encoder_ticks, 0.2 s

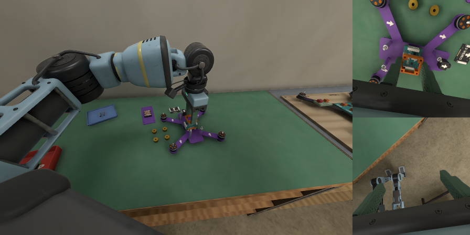R joints 26 122 30 122 128 -90 42, 365 -339 206, 0 0 -100, 0 -100 0, 110. L joints 130 22 -89 87 -83 94 11, 547 80 72, -1 0 -100, 82 58 -1, 37. Torso joints 328. Base. Head 19 44. Camera 217 27 383, 68 24 -69, 33 -95 0
2349,3431,2386,3437,3505,1021,2528,110,3527,2295,1036,3036,1108,3119,2169,37,328,0,0,2048,2264,2544

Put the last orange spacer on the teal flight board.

2349,3431,2386,3437,3505,1021,2528,110,3521,2296,1033,3039,1103,3113,2170,34,328,0,0,2048,2264,2544
